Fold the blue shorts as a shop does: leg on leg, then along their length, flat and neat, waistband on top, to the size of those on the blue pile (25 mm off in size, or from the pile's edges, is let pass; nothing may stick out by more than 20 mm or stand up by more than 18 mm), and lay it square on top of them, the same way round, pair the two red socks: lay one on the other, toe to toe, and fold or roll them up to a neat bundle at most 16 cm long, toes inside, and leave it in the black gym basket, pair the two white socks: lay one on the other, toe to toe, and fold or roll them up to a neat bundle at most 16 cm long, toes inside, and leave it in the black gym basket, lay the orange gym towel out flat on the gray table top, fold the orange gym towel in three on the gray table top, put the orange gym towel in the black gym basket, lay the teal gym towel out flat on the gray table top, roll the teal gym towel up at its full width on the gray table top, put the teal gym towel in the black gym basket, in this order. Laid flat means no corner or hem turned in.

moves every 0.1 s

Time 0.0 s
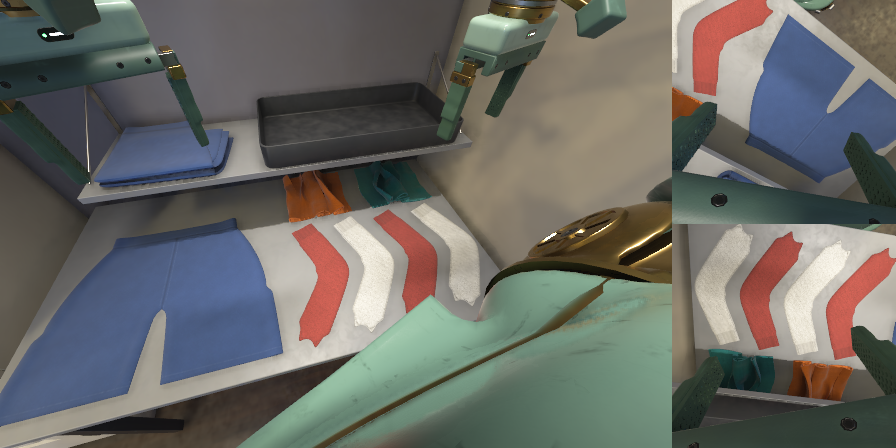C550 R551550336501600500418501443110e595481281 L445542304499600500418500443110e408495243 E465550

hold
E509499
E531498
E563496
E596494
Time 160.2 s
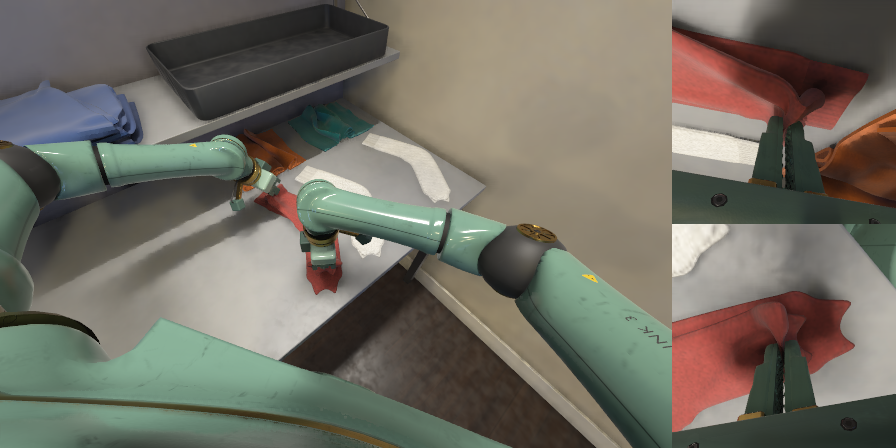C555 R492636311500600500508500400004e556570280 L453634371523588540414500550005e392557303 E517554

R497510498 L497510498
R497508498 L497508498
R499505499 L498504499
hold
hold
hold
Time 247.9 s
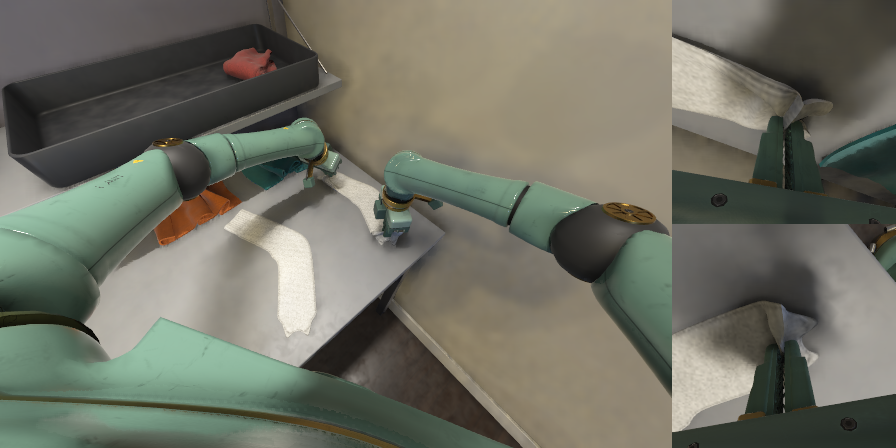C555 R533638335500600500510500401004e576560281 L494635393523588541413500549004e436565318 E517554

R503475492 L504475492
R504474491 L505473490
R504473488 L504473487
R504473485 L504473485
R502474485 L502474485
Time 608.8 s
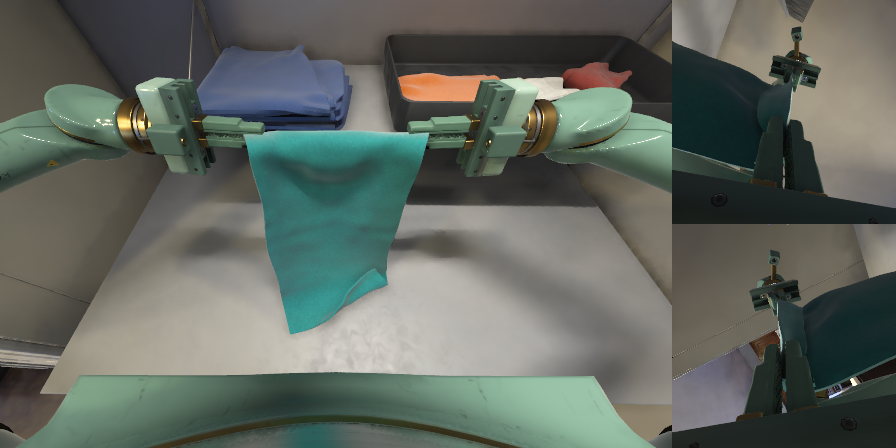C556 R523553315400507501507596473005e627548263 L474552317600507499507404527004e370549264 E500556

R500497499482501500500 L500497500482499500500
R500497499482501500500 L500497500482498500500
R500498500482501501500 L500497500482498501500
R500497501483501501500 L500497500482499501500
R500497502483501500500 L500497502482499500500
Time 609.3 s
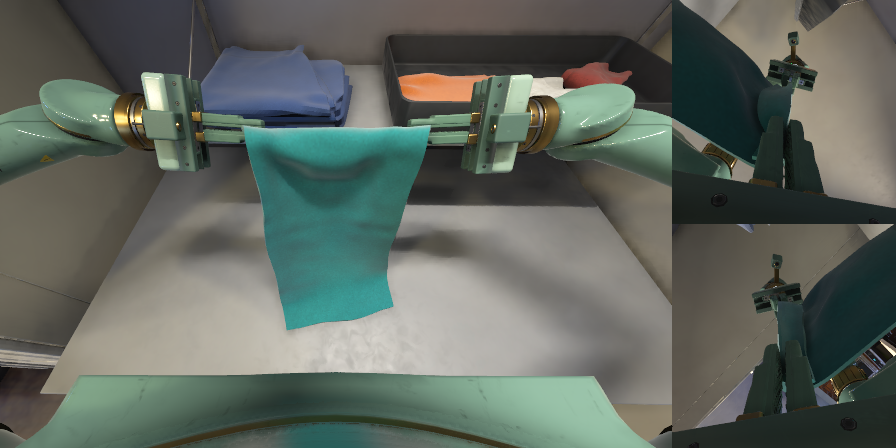C556 R523552315400507501505581441005e628547263 L474551317600507499506419559004e370547265 E500556

R500497502482501500500 L500497502482499500500
R500497502482501500500 L500497502482499500500
R501497502482501500500 L500497502482499500500
R501497502482501500500 L500497502482499500500
R500497502482501500500 L500497502482498500500e500492501
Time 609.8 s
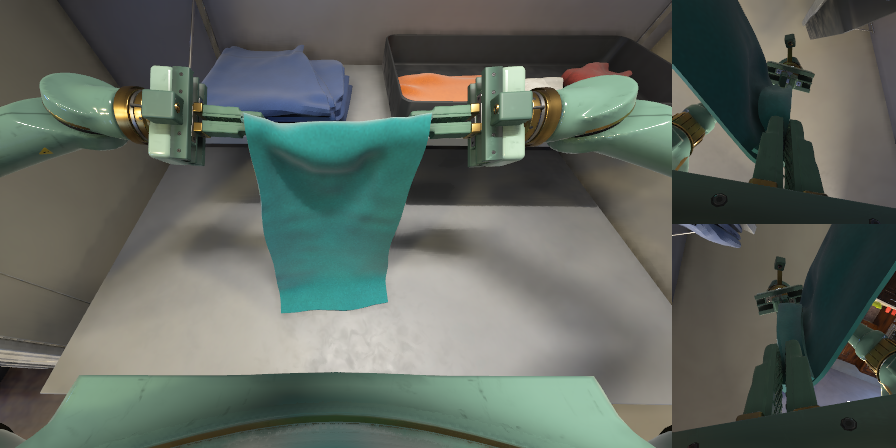C556 R523550317400507501503556417005e627544264 L474549319600507499505444583004e370545266 E500556

R500497502482501500500 L500497502482498500500
R500497501483501500500 L499497502482499500500
R500497502483502500500 L500498502482499501500
R500497502482502501500 L500498502482499501500
R500497502482501501500 L500497502483499500500
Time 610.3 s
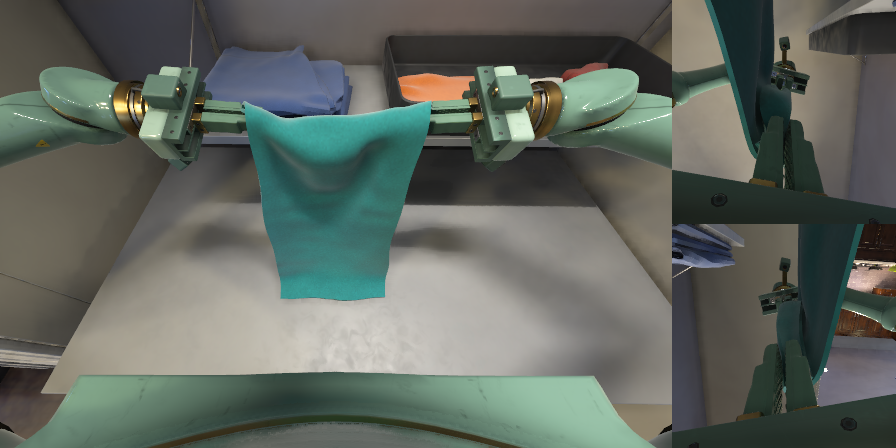C556 R523549318400507501501524403005e627542265 L474548320600507499502476597004e370542267 E500556

R500497502482501500500 L500497502482499500500
R500497502482501500500 L500497502482499500500
R500497502483501500500 L500497502482499500500
R500497502483501500500e500492501 L500497502482498500500
R500498502482501500500 L500497502482498500500
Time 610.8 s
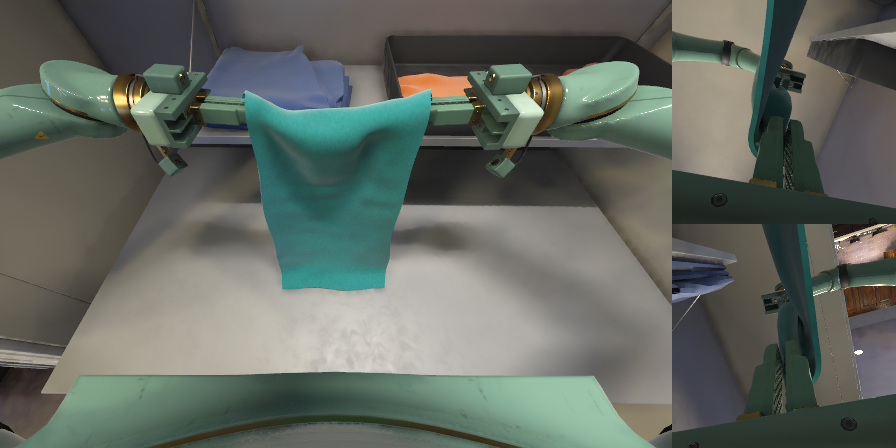C556 R523548320400507501498490400005e626539266 L474547322600507499500510599004e371540268 E500556

R500497502482501501500 L499497502482499500500
R500497502482501501500 L499497502482499500500
R500498502482501500500 L500498502482499501500
R500499502482501500500 L500499502482499501500
R501499502482502500500 L500499502482499500500
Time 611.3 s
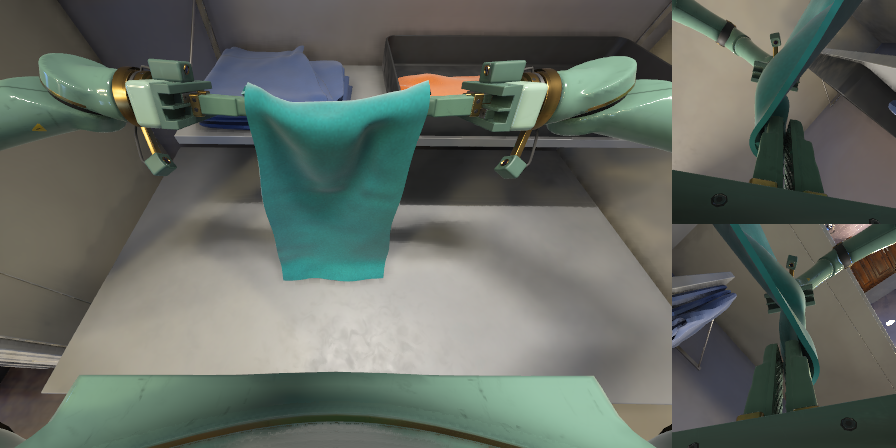C556 R523547321400507500497456410005e626537268 L474546323600507499497543590004e372537269 E500556

R501499502482502500500 L500499502482499500500
R500499501483501500500 L500500501482498500500
R500500501482501500500 L500500502482498500500
R500500502482501500500 L500499502482499500500
R500500502483501501500 L500499502482499500500
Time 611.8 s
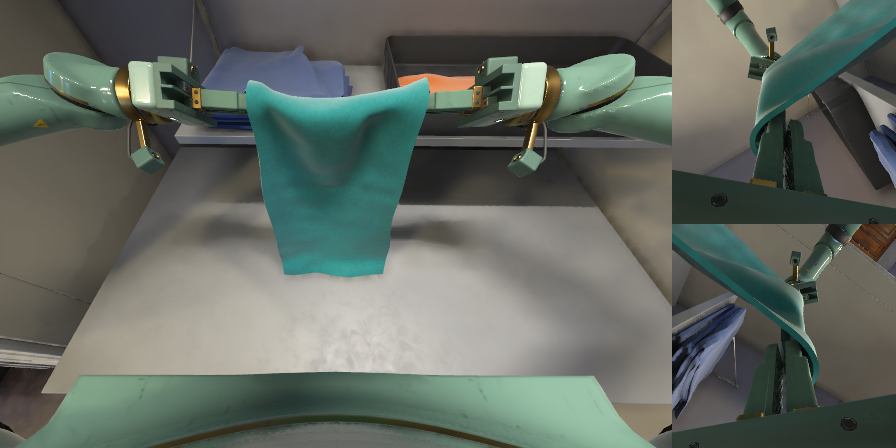C556 R523547322400507501494428431005e625535268 L474546324600507499496572569004e372536270 E500556

R500499502483501501500 L500499502482499500500
R500499502482501500500 L500500502482499500500
R500500502482501500500 L500500502482499500500
R500499502482501500500 L500500502483499501500e501492501
R500499502482502500500 L500499502483499501500
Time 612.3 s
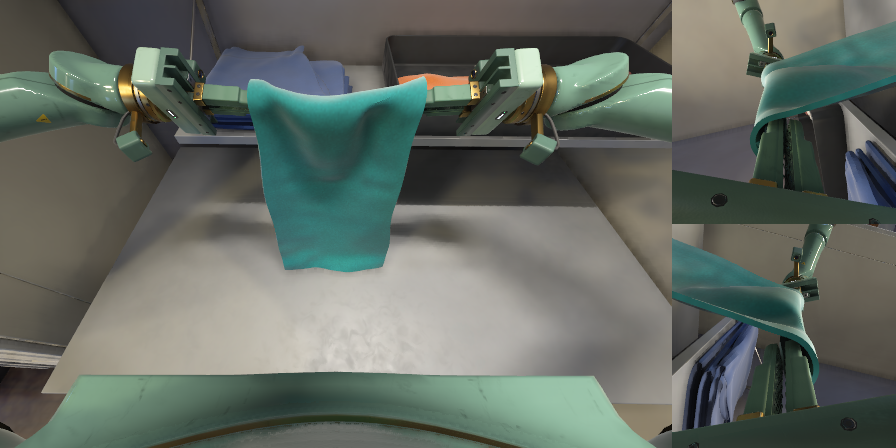C556 R523547324400507500493409459005e624533270 L474546326600507499494591541004e373533271 E500556

R500500502484502500500 L500499501483499500500
R500500501490501500500 L500500500489499500500
hold
hold
hold
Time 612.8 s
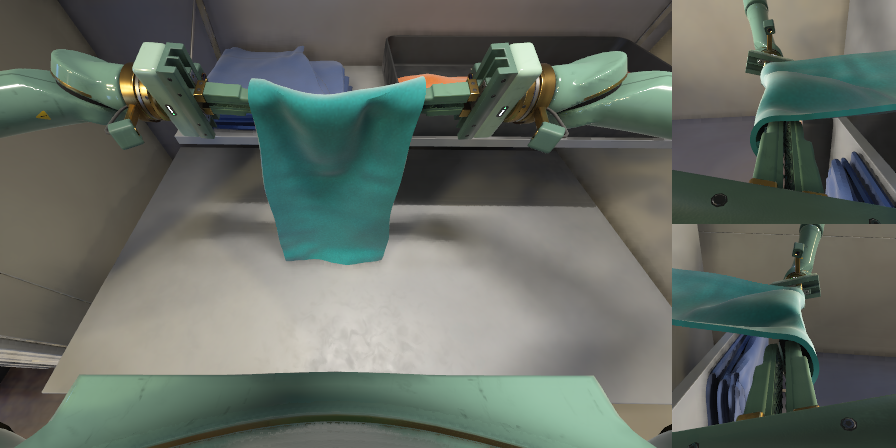C556 R523547325400507501493404475005e624532270 L474546326600507499493596526004e374532272 E500556

hold
hold
hold
hold
L499500500
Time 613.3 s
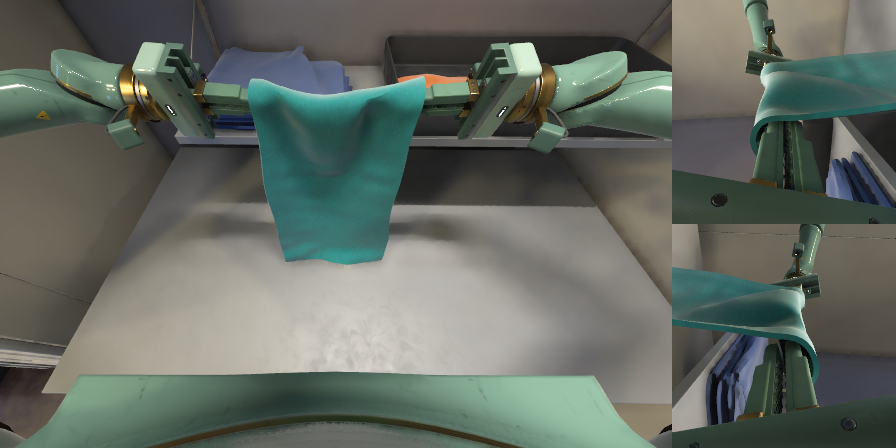C556 R523547325400507501493404474005e624532270 L474546326600507499493596526004e374532272 E500556

R500500499e499495501 Le501496500
R500501500e498492501 L500500500e502493500
Re498492501 Le502493500
Re497492501 Le502492500
Re497491500 Le503491500
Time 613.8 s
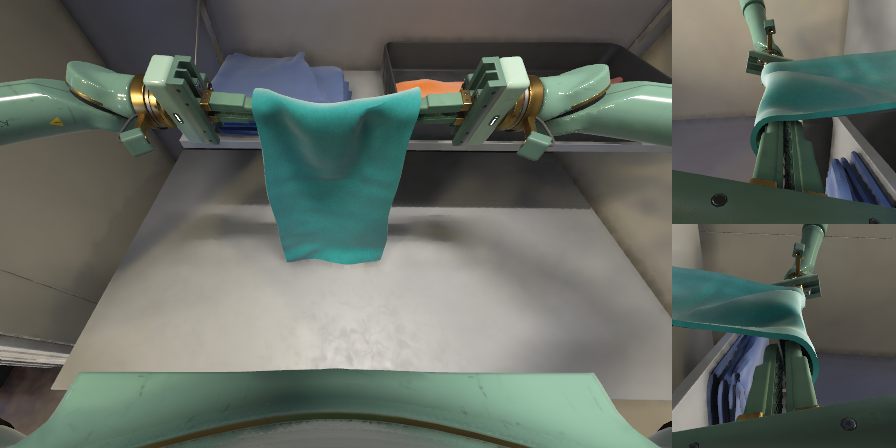C556 R523552326400507501493404474005e623533272 L474551328600507499493596526004e374533274 E500556

Re497489501 L500500499e504488500
Re496489501 Le503488500
Re496489501 Le504489500
Re496488501 L500500500e504488501
Re496489501 Le504489501
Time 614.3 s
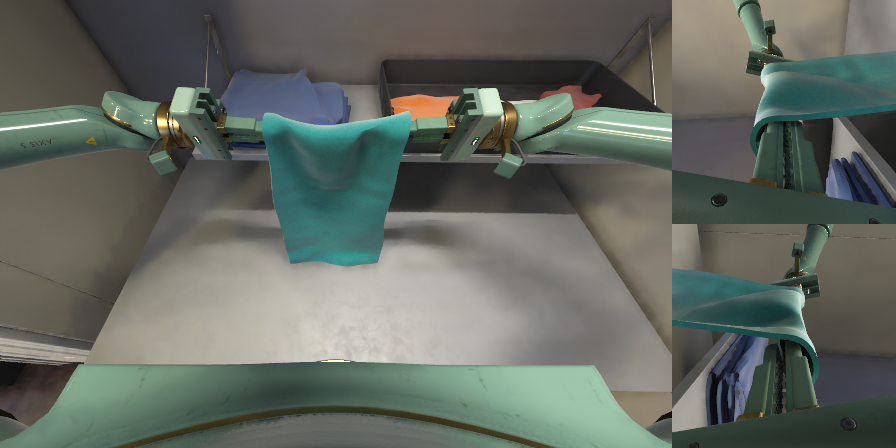C556 R523563330400507501493404474005e621537276 L474562331600507499493596526004e377538277 E500556

Re496490501 Le504489500
Re496490501 L500499499e504489501
Re496491501 L500499499e503491501
Re497492501 Le503493500
R500498500e497494501 Le502494500
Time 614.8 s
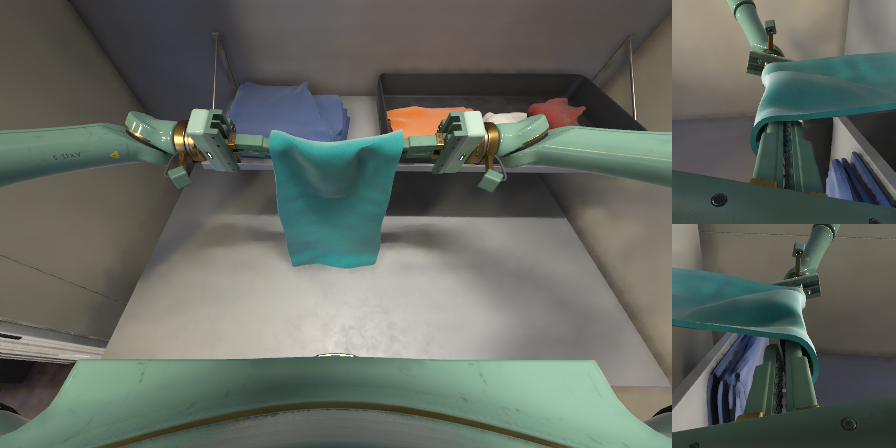C556 R523573332400507501493404474005e619542279 L474572334600507499493596526004e379542280 E500556

Re498496501
L500499499
hold
hold
hold
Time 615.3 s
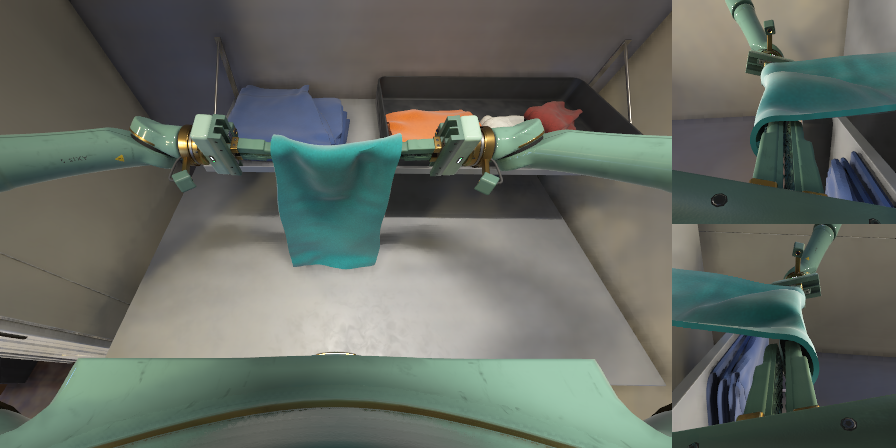C556 R523574332400507501493404475005e618543279 L474573334600507499493596526004e379543280 E500556

hold
hold
hold
hold
hold
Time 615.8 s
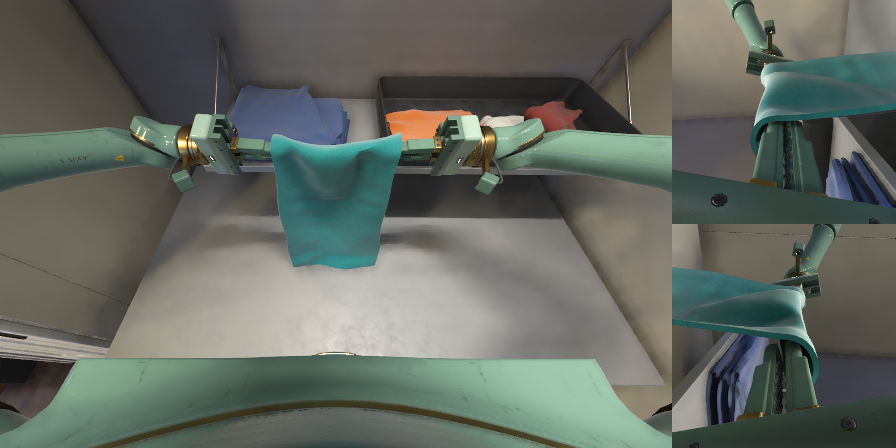C556 R523574332400507501493404474005e618542279 L474573334600507499493596526004e379543280 E500556

hold
R500504501499500500500 L500504501499500500500
R501510502498500500500 L500509503497500500500
R501512503497500500500 L499512504496499500500
R500513503497500500500 L499513503497499500500
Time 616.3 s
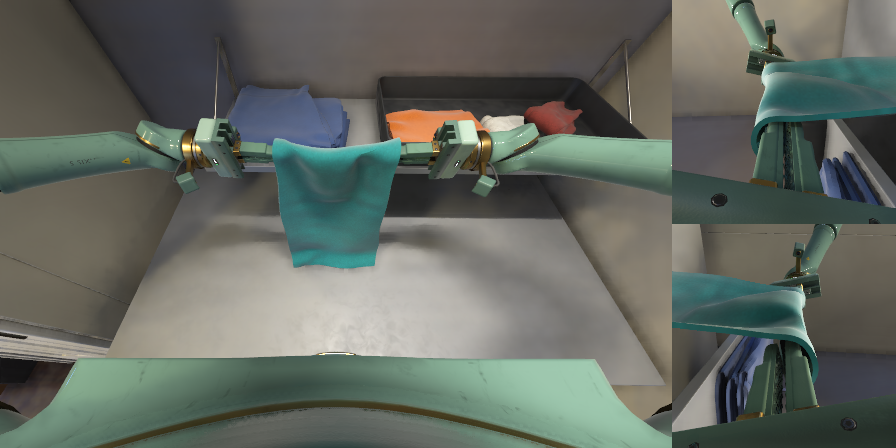C556 R523578333400507501493403477005e617544280 L474577335600507499493597523004e380545282 E500556

R500514503497500500500 L499514503497499500500
R501514503496500500500 L500514503496500500500
R501516502496500500500 L500515502496500500500
R501517502496501500500 L500517502496499500500
R500517501495501500500 L499517501495499500500
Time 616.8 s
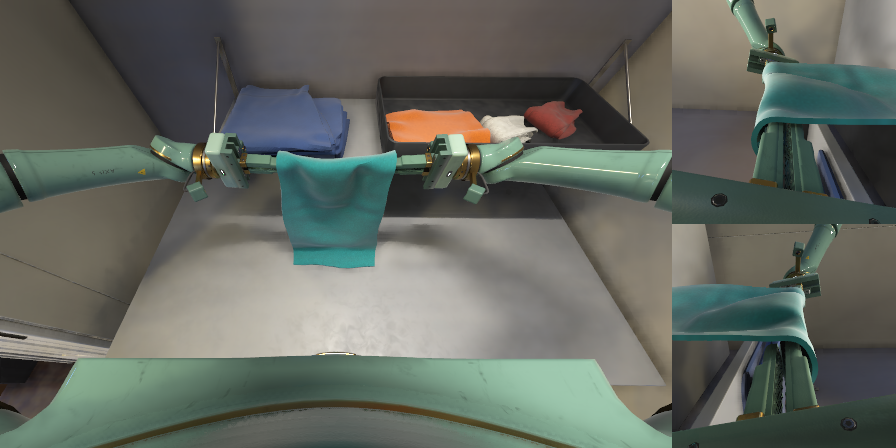C556 R523586335400507501493402484005e615548282 L474585337600507499493598516004e383549284 E500556

R500518500495500500500 L499518499494500500500
R500520499494500500500 L499519499493500500500
R501520499492501500500 L500520500493499500500
R501521499492501500500 L500521499492499500500
R500522499492501500500 L500522498492499500500
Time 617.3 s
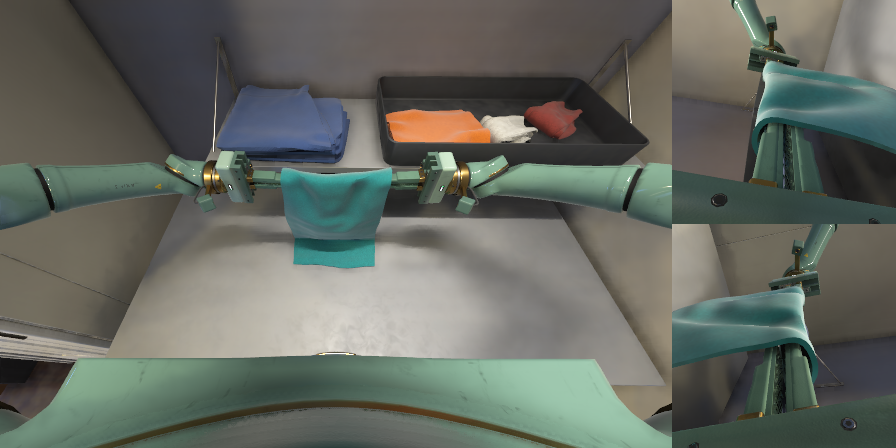C556 R523597335400507500493400497005e611554284 L474597337600507499493600503004e386555285 E500556

R500522499491501500500 L499522498491499500500
R501522498491501500500 L499522497491499500500
R501522494491501500500 L500522494490499500500
R500523490490501500500 L500522491489499501500
R500522488489501500500 L499522487489500501500
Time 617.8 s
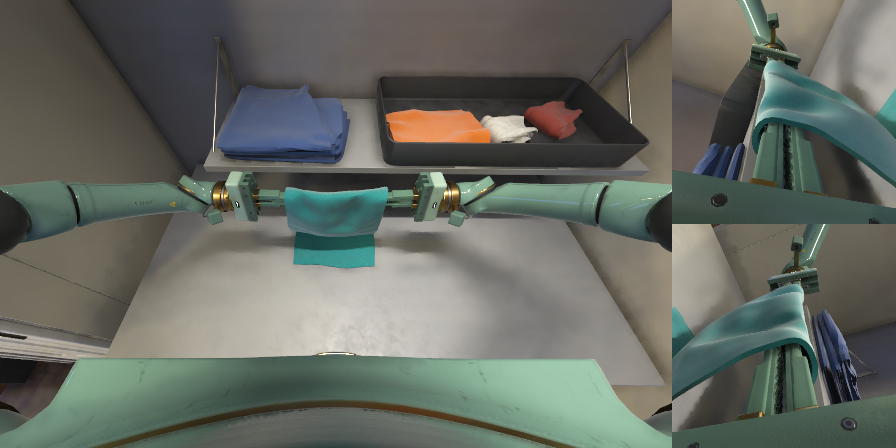C556 R523610332400507501493401515005e608560285 L474609334600507500493599485004e389561286 E500556

R500522485489501500500 L499522485489500500500
R500522483489501500500 L500521484489499500500
R500522483489501500500 L500521483489499500500e502507497
R500521484488501500500 L499521483488499501500
R500520484488501499500 L499520484488499501500
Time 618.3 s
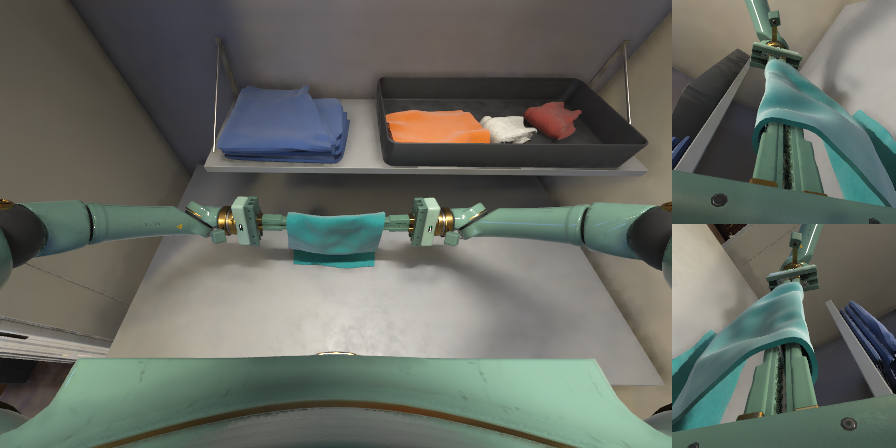C556 R523623324400507501494407536005e607567283 L474622326600507500493593464004e390566284 E500556

R501520484488501499500 L500520483487499501500
R501519483488501499500 L500519483487499501500
R500519483487501499500 L500518483488499501500
R500519482487501499500 L499518483487499501500
R500517483488501499500 L499517483487499501500
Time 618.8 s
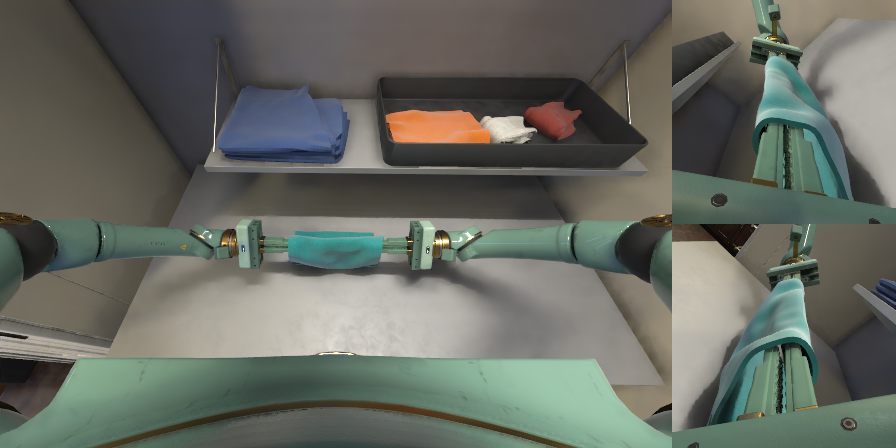C556 R523634315400509501494418558005e606571281 L474633317600509500493582443004e391571282 E500556

R500517483488501499500 L500516483487499501500
R500516484488501499500 L500515484488499502500
R500514486488501499500 L500515485488499502500
R500514487488502498500 L500514485488499502500
R501514487488502497500 L499512487488498503500
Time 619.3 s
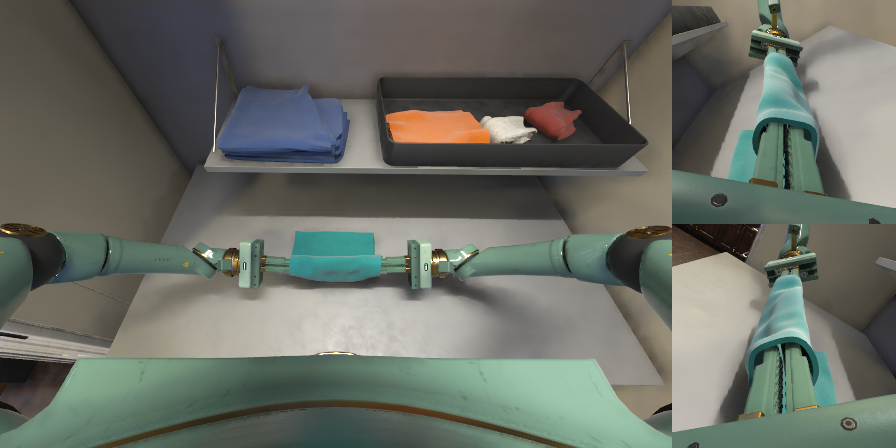C556 R523642306401511501494434575005e605575279 L474641308599512500492566425004e392574280 E500556

R501512487488502497500 L499512487488498503500
R500511487488502497500e498500501 L499512488488498503500
R500511488489502497500 L500511489489498504500
R500511489489502497500 L500510489489498504500
R500510490489501497500 L500509489489499503500
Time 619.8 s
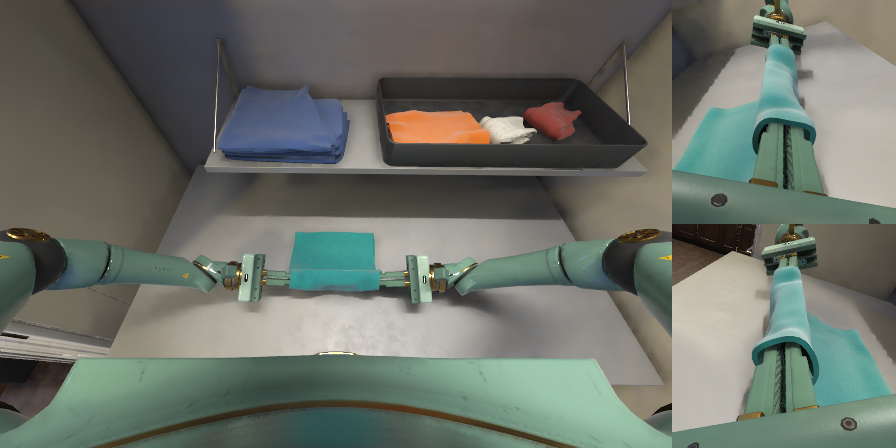C556 R523649300402517502494453588005e605576279 L474648302598518501492547412004e391575279 E500556

R500509490490501497500 L499509490489499503500
R500509491491502497500 L499509491490498503500
R500509492491502497500 L500509492490498503500
R500509492491502496500 L500509492491498504500
R500508493492502496500 L500508493492498505500
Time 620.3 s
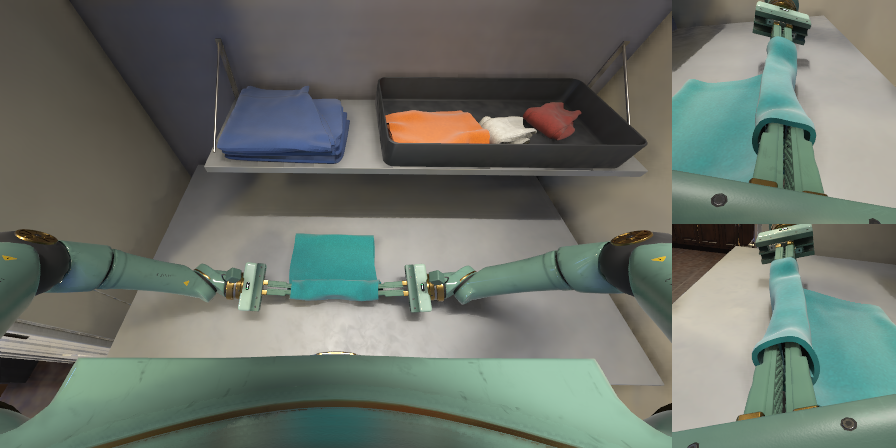C556 R523654295403523501494470595005e604577279 L474653297597524500493529405004e392576280 E500556

R500508494492502495500 L500508493492498505500
R500508494493503495500 L500508494493498505500
R501507494493502495500 L500507495494498505500
R501507494493502495500 L500507494494498505500
R500507496494502495500 L500507495493498504500
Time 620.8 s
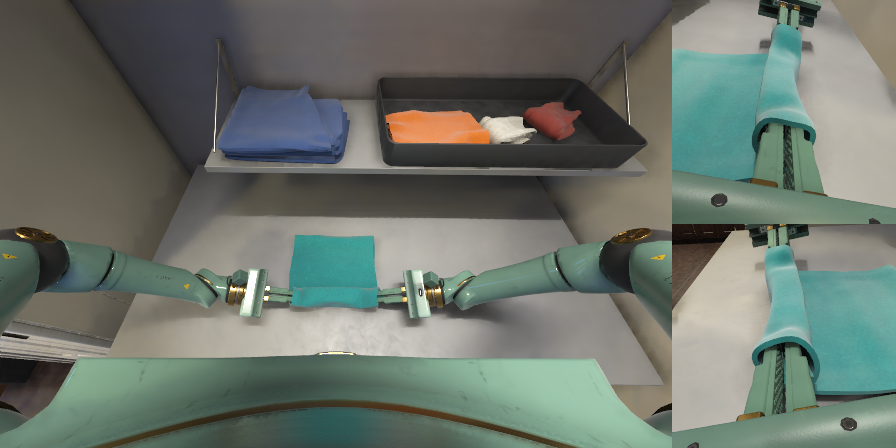C556 R523659292405532502496485599005e604576280 L474658294594533500495516401004e392575280 E500556

R500506496495502496500 L500506495494498504500
R500505496495502496500 L500505496495498504500
R500505496495502496500 L500505496495498504500
R500505497495501497500 L500504497495499503500
R500504497496501497500 L500504498496499503500
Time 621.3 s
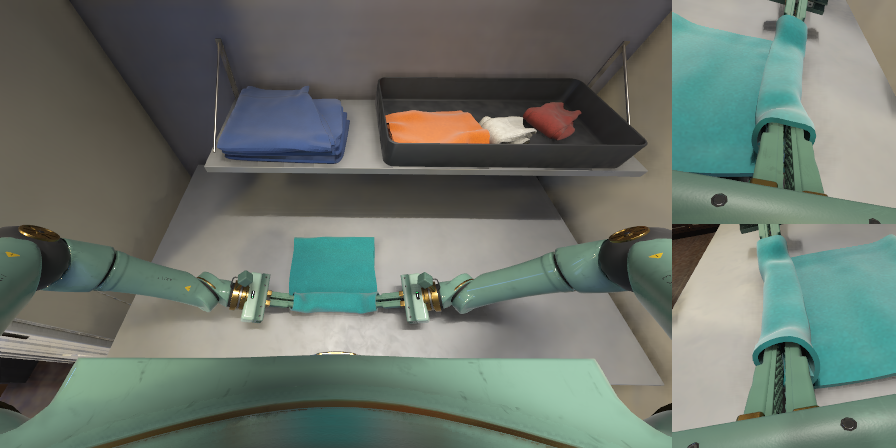C556 R522662290408539501499495600005e603576281 L474661292592539500497505400004e393575281 E500556

R500502499 L500502499497499502500
hold
L500499499500500500500
hold
R500500499500500500505 L499500500
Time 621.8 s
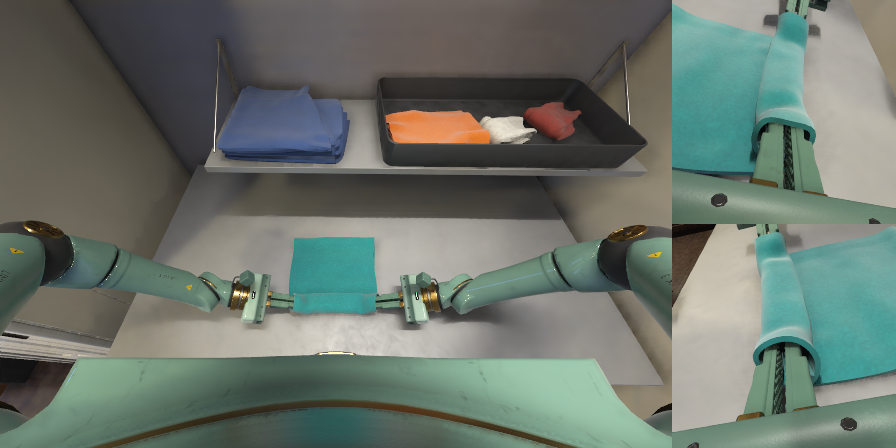C556 R522663290409540501500496600007e603575281 L474662292591541500498503400004e393574282 E500556

hold
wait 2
R501500500
R504500500
R508500500501499500500
R511499500502499500500
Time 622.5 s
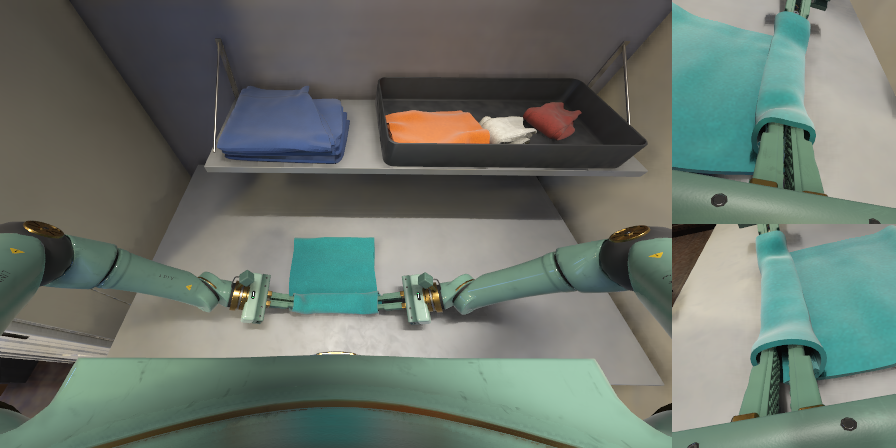C556 R524663290409540501499496600010e604575280 L474662292591541500498503400004e394574282 E500556

R512499500503499500500
R512498499503498500500
R513497499504498500500
R514495500505498500500
R514493500506497500500
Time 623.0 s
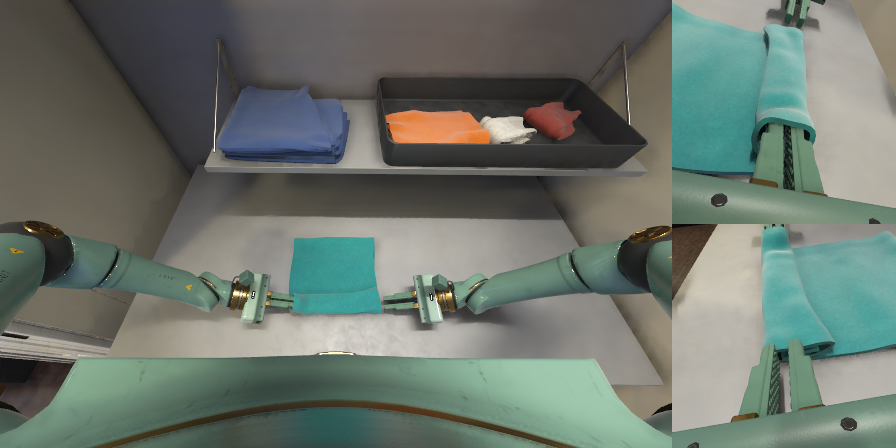C556 R531661290409540501496489599010e608573279 L474662292591541500498503400004e393574282 E500556

R514489500509496500500
R513486500512495500500
R511485500514494500500
R508486500514493500500
R504491499509496500500
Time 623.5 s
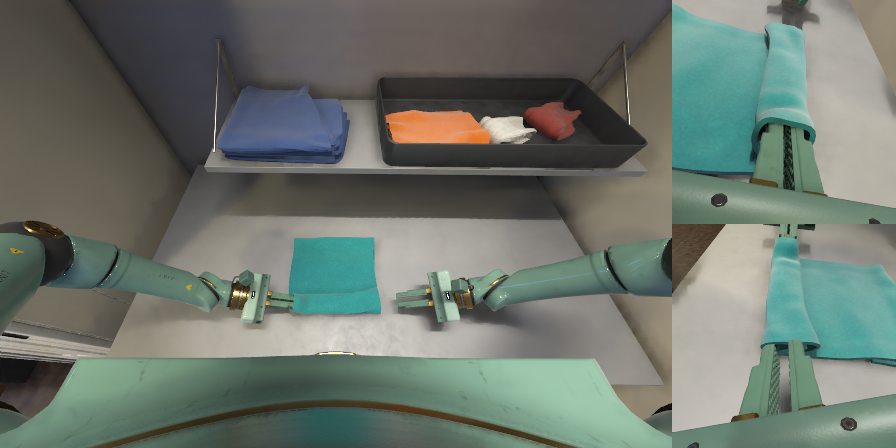C556 R538654290409540501486467593010e614566275 L474662292591541500498503400004e393574282 E500556

hold
hold
hold
R500500500519491499500
R500500500537483499500
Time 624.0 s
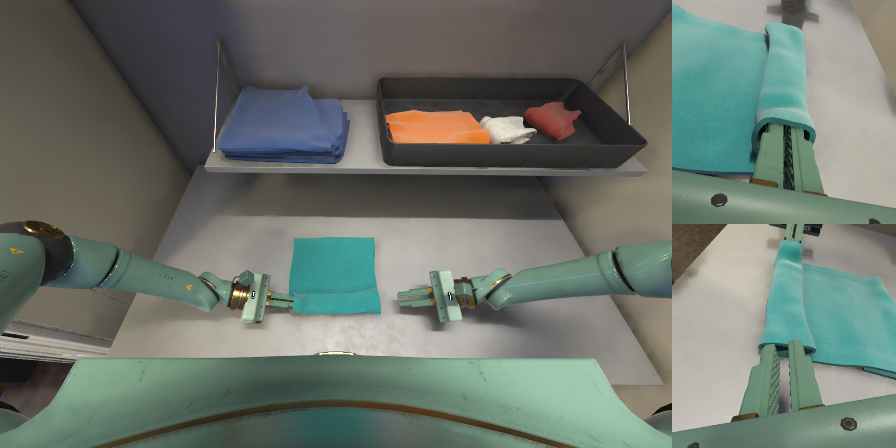C556 R538654290409541501480454586010e616566274 L474662292591541500498503400004e393574282 E500556

R500499500543481499500
R501499500543481499500
R500500500543481499500
R500500500544481499500
R500500499544480499500
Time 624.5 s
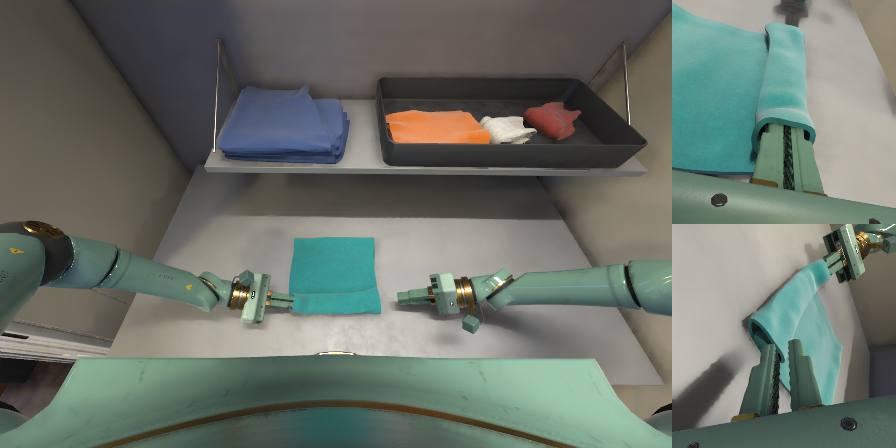C556 R538654290409541502460409513010e619570267 L474662292591541500498503400004e393574282 E500556

R501500499543481499504
R501499500543481499500
R500499500543481499503
R499500500543481499500
R500500500544481499507
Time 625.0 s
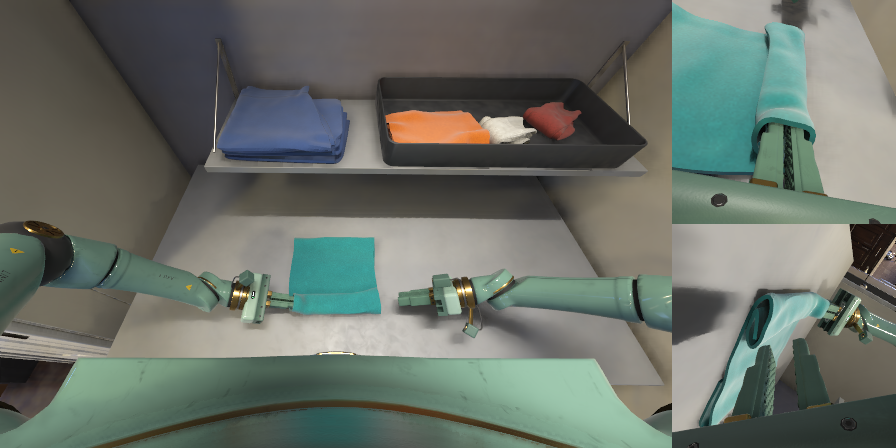C556 R538654290409541501470436429017e620573261 L474662292591541500498503400004e393574282 E500556

R500499500544481499500
R500499500543481499506
R500500500544481499500
R500500499544481499506
R500499499543481499500
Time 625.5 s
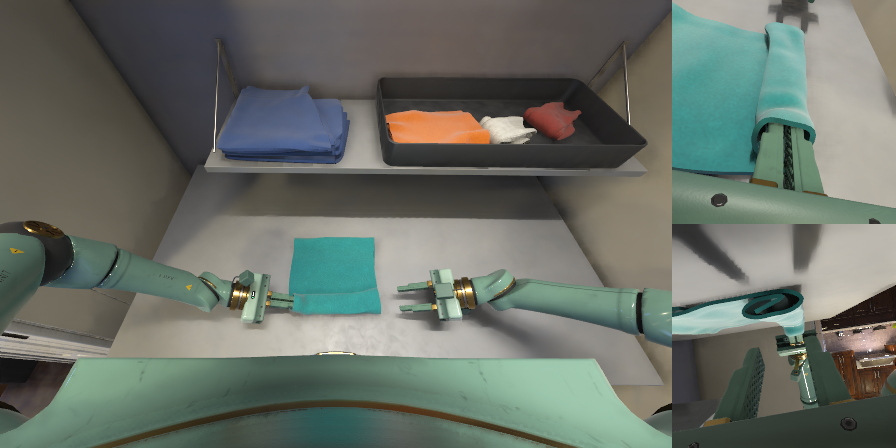C556 R538654290408540502504514401036e621576256 L474662292591541500498503400004e393574282 E500556

R500499500543481499506e501503494
R500500500544481499500
R500500500544481499507
R500499499544481499500
R500499500543482499506
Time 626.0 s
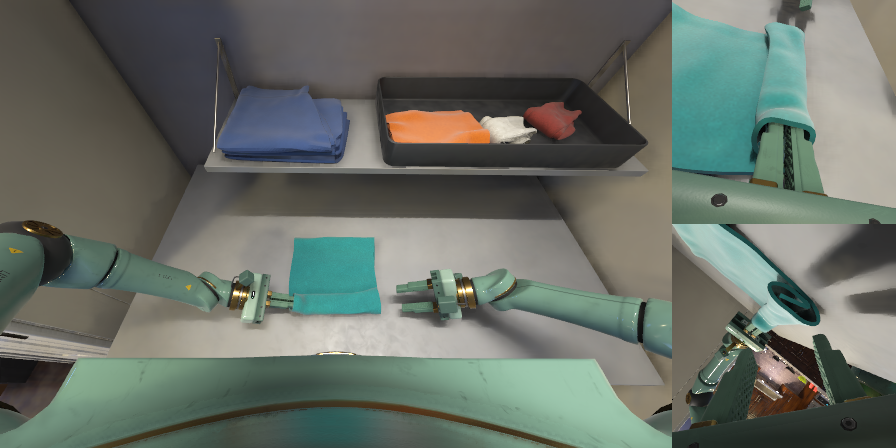C556 R538653290408540501534580451049e621579252 L474661292591541500498503400004e393574282 E500556

R500500500544481499500
R500500500544481499506
R499499500543481499500
R499500499543481499506
R500500499544481499500e499503496
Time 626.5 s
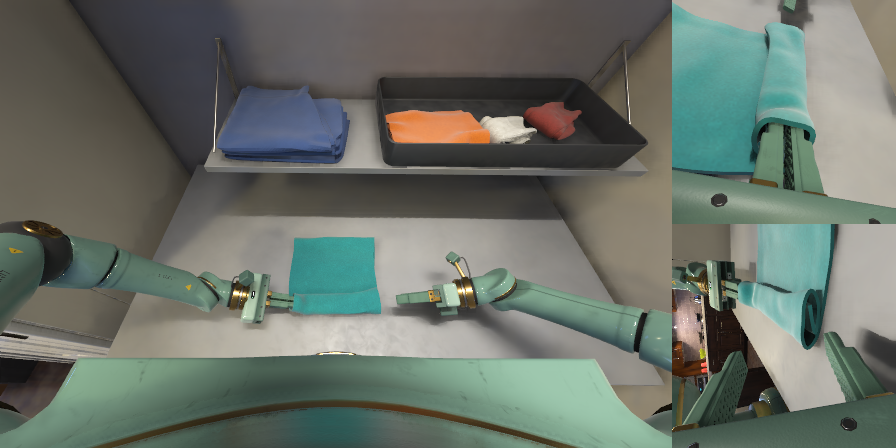C556 R538653290408540501537584540067e620582247 L474661292591541500498503400004e393574282 E500556

R501500499543481499507
R500499500544481499500
R500500500543481499506
R500500500543481498500
R500500499541483499500
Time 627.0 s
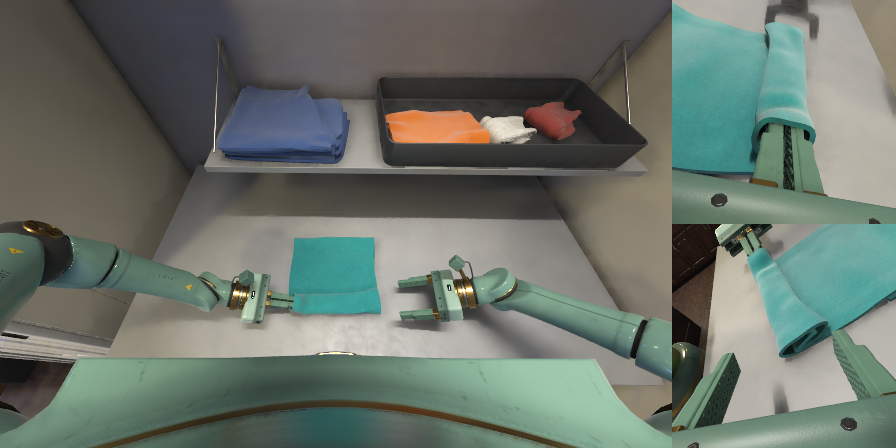C556 R538653290409540501511522597080e619584245 L474662292591541500498503400004e393574282 E500556

R500500499525489500500
R500500500508496500500
hold
hold
R496501501500500499500
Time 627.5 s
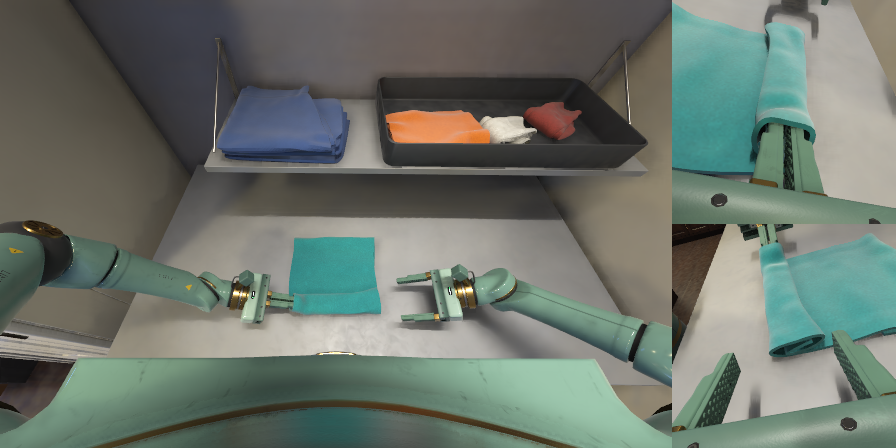C556 R538654290408540501501500600080e619585243 L474662292591541500498503400004e393574282 E500556

R492503502500500499503
R490505503499501499500
R489506504499500498500
R488507503500500498500
R487509503500500498503
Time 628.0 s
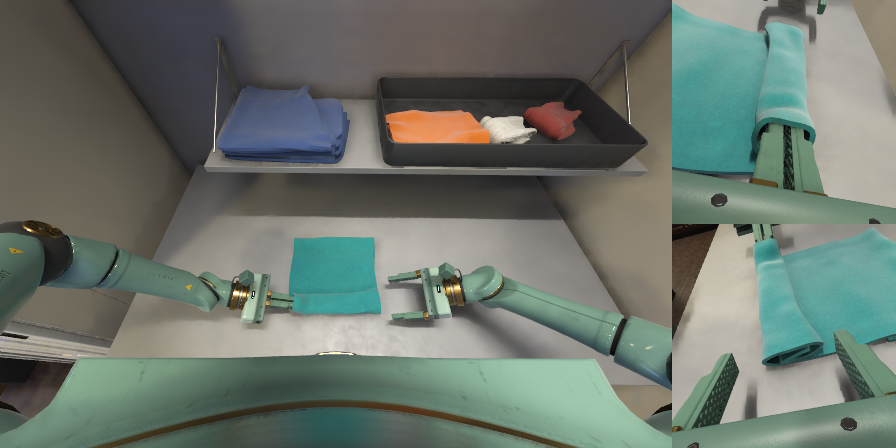C556 R532657291409542501501500600083e616588246 L474662292591541500498503400004e393574282 E500556

R486509502500500498500
R485509502
R486510501500500499500
R487510500500500498500
R488510500
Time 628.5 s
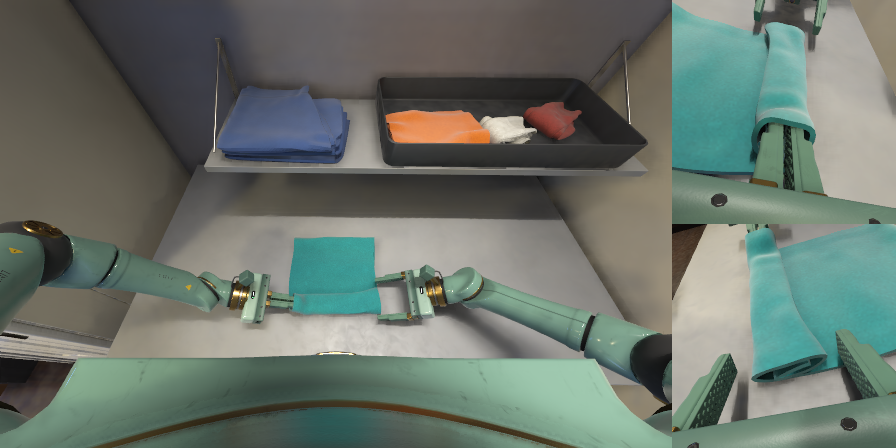C556 R525662292411545501501500600086e610593249 L474662292591541500498503400004e393574282 E500556

R489510499
R492508499
R494507500
R497504500
hold
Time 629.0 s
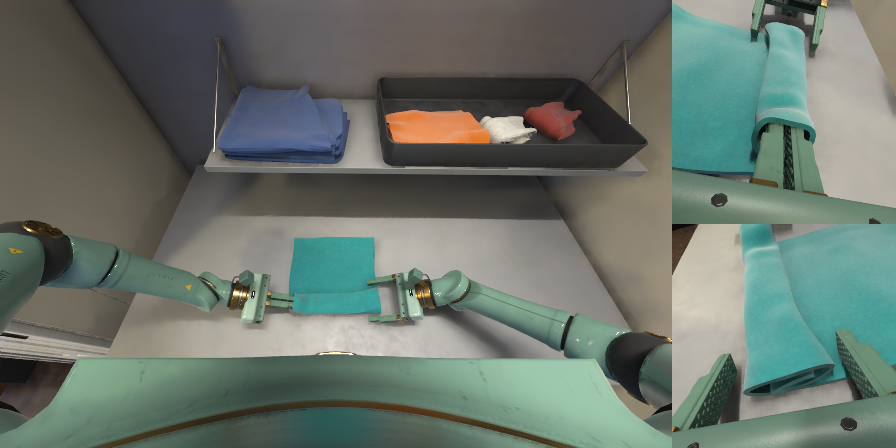C556 R520666292411545500501500600086e606596250 L474662292591541500498503400004e393574282 E500556

hold
hold
R500500499500501500493
R500501498500501500486
hold
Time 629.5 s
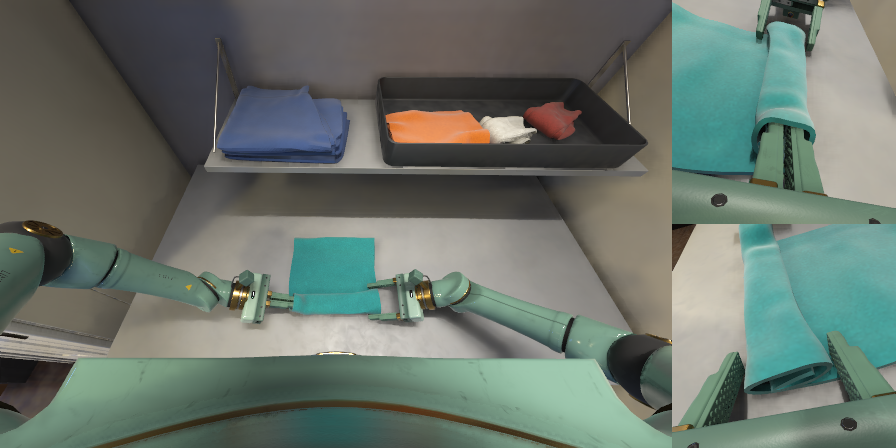C556 R521667292411545501502500600072e606596249 L474662292591541500498503400004e393574282 E500556

R500500498500500500493
R500499497
R500499497500499500490
R500500497500499500490
R500500498500500500495
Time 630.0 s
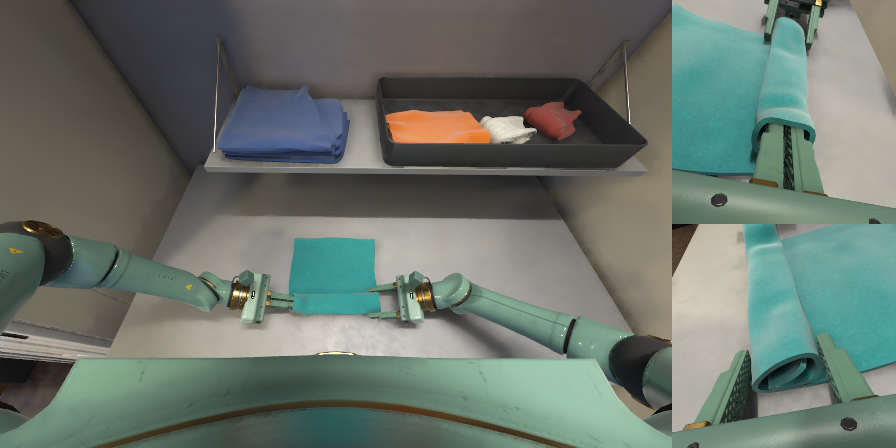C556 R521667291411545501501500600050e607596249 L474662292591541500498503400004e393574282 E500556

R500500498
R500500498500500500492
R500500498
R500500497500500500493
hold
